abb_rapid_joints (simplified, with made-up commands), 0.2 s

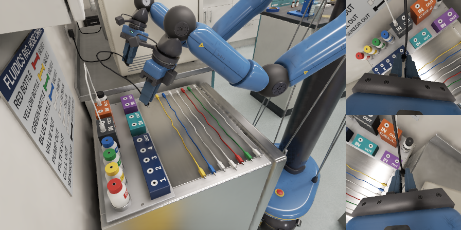R joints 7 46 88 10 -106 136, 721 -259 196, 48 11 -87, 61 -75 24, 13. L joints -13 48 83 4 -104 146, 721 54 196, 44 -18 -88, -70 -68 -21, 13. Torso joints 610. Base. Camera 803 557 517, -23 -75 -62, -94 35 -7
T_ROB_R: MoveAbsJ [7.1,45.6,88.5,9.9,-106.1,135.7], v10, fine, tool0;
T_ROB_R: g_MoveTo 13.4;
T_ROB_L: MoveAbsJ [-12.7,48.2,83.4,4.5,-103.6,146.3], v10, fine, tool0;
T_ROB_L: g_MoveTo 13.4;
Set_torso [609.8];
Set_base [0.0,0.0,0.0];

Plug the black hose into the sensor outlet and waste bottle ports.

T_ROB_R: MoveAbsJ [8.1,45.8,87.5,13.5,-99.4,142.2], v150, fine, tool0;
T_ROB_R: g_MoveTo 0.4;
T_ROB_L: MoveAbsJ [-14.0,49.3,80.7,6.4,-95.8,153.8], v200, fine, tool0;
T_ROB_L: g_MoveTo 0.4;
Set_base [0.1,0.1,0.0];
